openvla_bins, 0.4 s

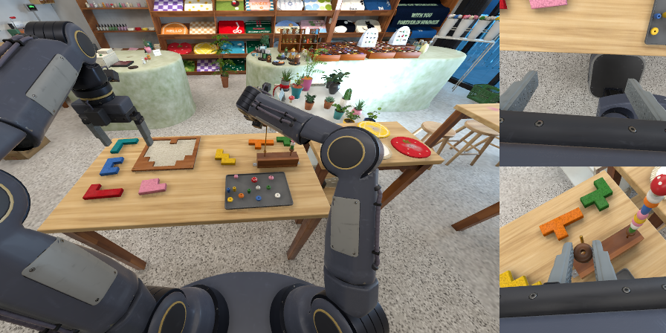R 67 -188 714, 29 3 96, 91 30 -28, 23. L -345 -72 472, 0 69 72, 100 -1 1, 110. Camera 670, 0 -69 -73

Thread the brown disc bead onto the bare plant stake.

134 118 142 128 128 128 40 128 128 128 128 128 128 255
